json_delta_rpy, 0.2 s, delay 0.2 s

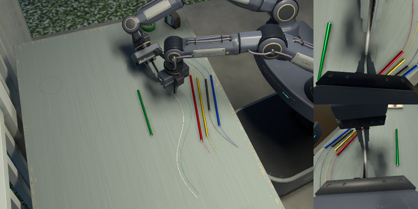R 616 -198 21, -12 81 -57, 99 14 0, 8. L 602 -107 21, 0 0 -100, -99 -15 0, 7. Camera 1057 714 1196, -25 -54 -80, -90 44 -2

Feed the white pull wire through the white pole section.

{"right": {"grip": 0.06}, "left": {"position": {"x": -0.4, "y": 4.4, "z": 6.7}, "grip": 0.08}}
